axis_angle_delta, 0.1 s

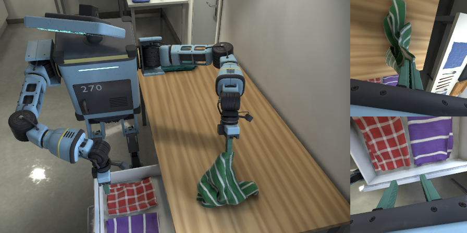R 485 -23 880, 0 0 -100, 100 2 0, 48. L 541 479 1047, 38 -5 -92, 92 -10 38, 2. Base. Camera 1283 109 1893, -75 15 -64, 20 98 0

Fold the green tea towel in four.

right position: 0.0 -0.1 0.0; rotation: 0.72 -0.13 -0.68 0.4
left position: 0.0 0.0 0.2; rotation: -0.82 0.55 -0.14 0.1; gripper: 0.0
base: 0.0 0.0 0.0
